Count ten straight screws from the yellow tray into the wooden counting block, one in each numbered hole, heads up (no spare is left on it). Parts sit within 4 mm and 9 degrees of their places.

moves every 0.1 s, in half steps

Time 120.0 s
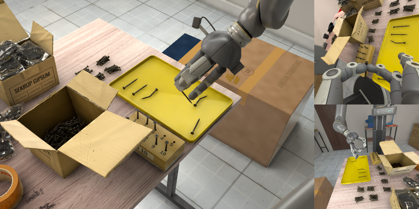C547 R518652406429566474528559576000t500489658i530596676m500508660r470594676e566521373

R489494468524478535500
R490496469527480536500
R489498468527482536500
R487498469527484536500
R487500469527484538500
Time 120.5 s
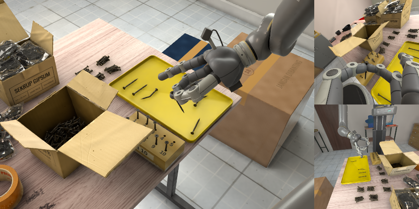C547 R515651397415546474494541591000t500489658i530596676m500508660r470594676e584530373

R488504470529486537500
R488506470531488536500
R488512470531492536500
R489518472530494534500
R491526478521496525500
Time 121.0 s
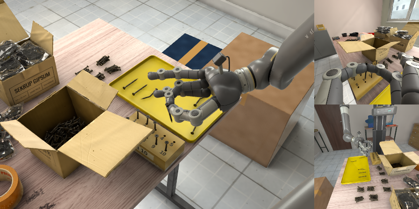C547 R511653389406523475476506597000t500489658i530596676m500508660r470594676e599548370

R495530485514498515500
R496518493506498508500
hold
R500500500
hold
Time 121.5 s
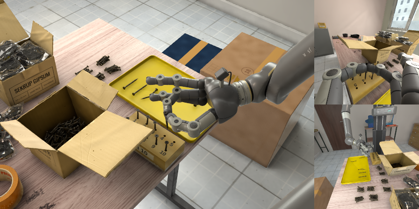C547 R510656387405517475474498597000t500489658i530596676m500508660r470594676e601556369

R500502500
R497510499
R496518497
R495520498502500499500t500504497m500496499
R495518498
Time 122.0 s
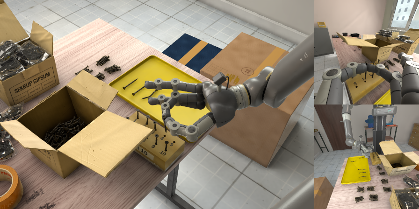C547 R509660386405518475474498597000t500489658i530596676m500508660r470594676e601559369

R497514499
R499510498
R500510500
R501514502
R505518502
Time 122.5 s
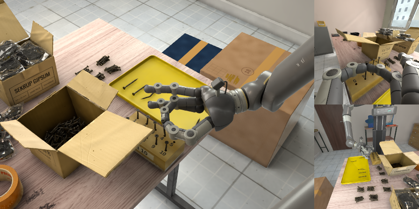C547 R509664386405518475474498597000t500489658i530596676m500508660r470594676e600562369

R510522502
R510526502
R505528502e491528500
R500524500e489520501
R498514501
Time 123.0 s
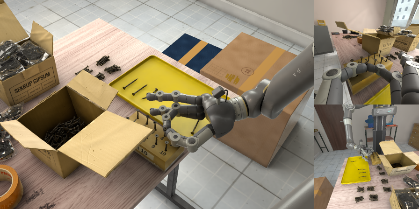C547 R510671387405518475474498596000t500488658i530596676m500509661r470594676e598569368

hold
hold
hold
Rt500502499m500498499
Rt500500501m500499500
Rt500498500m500502500
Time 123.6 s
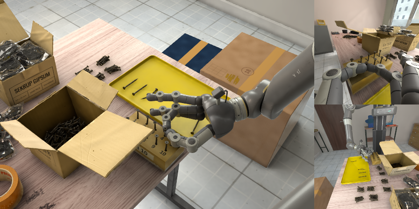C547 R511671387405518475474498597000t500488658i530596676m500509661r470594676e598569368

Rt500495500i500505497m500505500r500506497
R499500498t500496499i500516491m500505499r500516492
Ri500520487r500517491
Rt500499500i500519487m500501499r500516490
Ri500514489r500515489
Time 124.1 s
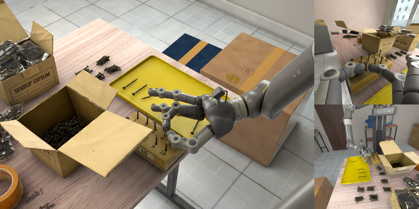C547 R510671387405518475474498597006t500484658i530614665m500514660r470611668e598569368

Ri500510493r500513490
Ri500506495
R503498501r500505496
R505496502
R509488509505500496500i500501499
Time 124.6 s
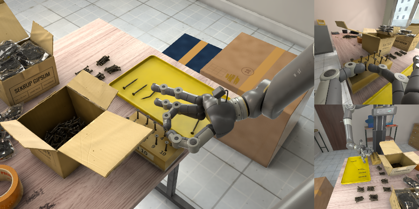C547 R511670387405518475474498597006t500484658i530624657m500513660r470625657e598569368

R511478523512502488500
R507476537518502478500
R497480544523500473500
R489486550524498472500
R486492554524498472500
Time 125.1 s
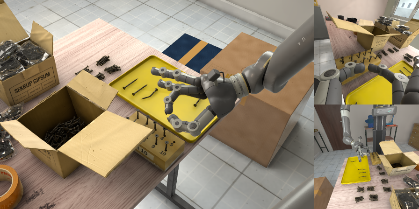C547 R512666397410540480473487595006t500484658i530624657m500513660r470625657e596551371

R483494553524498472500
R482496554524496471500
R479498553524496471500
R477500553524496471500
R477502553524494471500
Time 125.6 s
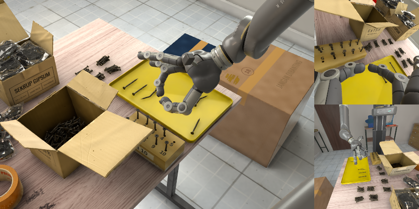C547 R507666412425566489464474590006t500484658i530624657m500513660r470625657e582536374

R477504553524492471500
R476504552521492470500
R475504553520494468500
R475504550520492468500
R475506548518490469500
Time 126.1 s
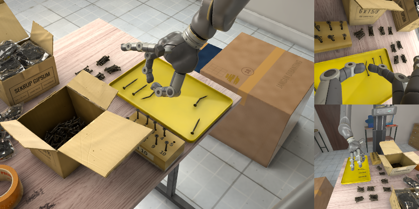C547 R501668427448585498449470581006t500484658i530624657m500513660r470625657e559528375

R476506547518490469500
R475508545517492467500
R475508544517492467500
R476510541515490466500
R478512542515490466500
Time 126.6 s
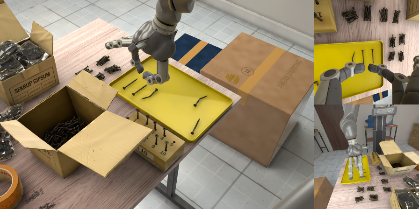C547 R495670440475596508434477571006t500484658i530624657m500513660r470625657e531531370

R478516537514490464500
R480522532511492468500
R483532524510494475500
R494530514507496483500
R500516504
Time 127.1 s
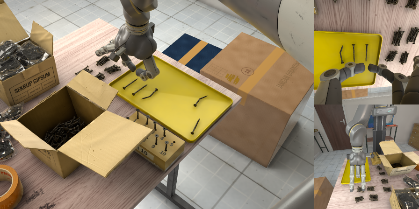C547 R490676448498599516425488565006t500484658i530624657m500513660r470625657e512546363

hold
hold
hold
hold
R494520501
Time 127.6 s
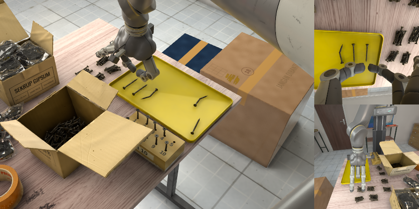C547 R490677449499599517425488565006t500484658i530624657m500513660r470625657e512546363

R487538500
R490538498
R496522502
R503512501
R502510499
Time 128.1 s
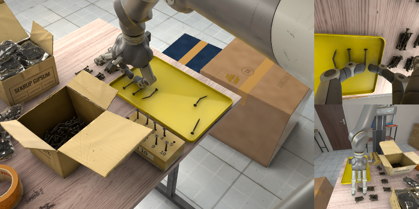C547 R489683449499599517425488565006t500485657i530624657m500513660r470625657e512555363

hold
hold
hold
hold
R503504496t500499501
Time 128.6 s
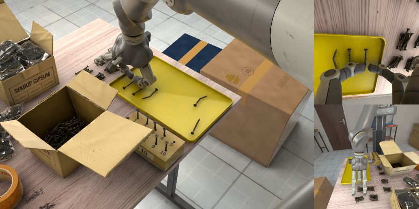C547 R489683449500599516425489565005t500485657i530624657m500513660r470625657e512555363

R505500496
hold
R502504499t500499501
R500508500500500500500
R500510500t500499501
